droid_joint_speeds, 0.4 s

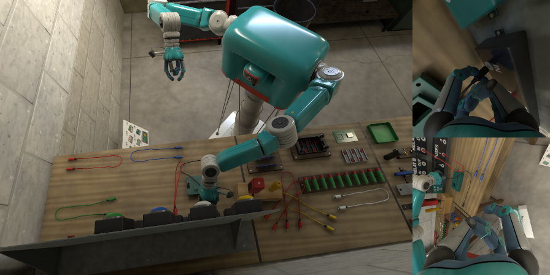R joints 51 81 -17 133 -84 75 44, 399 -242 1129, 46 44 -78, -78 -22 -58, 0, tips 0 22 80, 15 0 123, 0 -7 98, -15 0 123. L joints 94 19 -106 39 -99 64 109, 705 196 931, 46 35 -81, 35 77 53, 0, tips 0 -22 80, 15 0 124, 0 8 98, -6 0 120. Torso joints 443. Base. Camera 797 249 1860, -33 -26 -91, -64 77 1

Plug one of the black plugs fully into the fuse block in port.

[0.00, 0.00, 0.00, 0.00, 0.00, 0.00, 0.00, 1.00, 0.000, 0.000, 0.000, 0.000, 0.000, 0.000, 0.000, 0.000, 0.000, 0.000, 0.000, 0.000, 0.04, 0.36, -0.06, 0.66, -0.28, -0.37, 0.65, 1.00, 0.000, 0.000, 0.000, 0.000, 0.000, 0.000, 0.000, 0.000, 0.000, 0.000, 0.000, 0.000, 0.000, 0.000, 0.000, 0.000]
